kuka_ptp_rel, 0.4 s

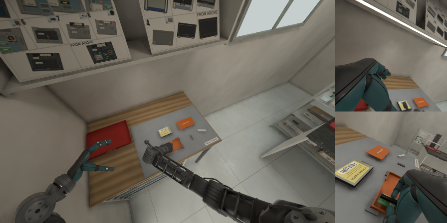R joints 13 -2 -35 78 -33 -103 125, 482 -133 25, 21 -4 -98, -1 -100 3, 11, tips 17 28 107, 18 64 108, 6 43 72, -10 40 64. L joints -1 4 10 129 58 -80 21, 458 136 339, 0 -84 -54, -99 8 -13, 96, tips 15 12 123, 21 -106 124, 4 -106 125, -13 -107 122. Torso joints 477. Base. Camera 227 -31 833, 55 -25 -80, -42 -91 0

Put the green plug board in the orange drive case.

R: PTP_REL {A1 0.01, A2 -0.06, A3 -0.13, A4 -0.46, A5 -0.02, A6 0.51, A7 0.59}
R: GRIP(9.5)
